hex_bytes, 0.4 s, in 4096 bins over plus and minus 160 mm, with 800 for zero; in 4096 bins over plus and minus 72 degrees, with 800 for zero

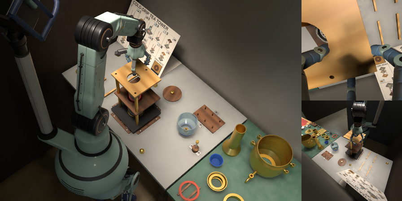R -63 1220 1031, 0 100 -2, 19 2 98, 78, tips 0 -51 146, 40 22 146, -39 22 146. Base. Camera 2256, 0 83 56, 100 -1 0

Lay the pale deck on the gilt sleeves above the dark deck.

80180983E7FC8017F18E0800800800800800800800800800800800800
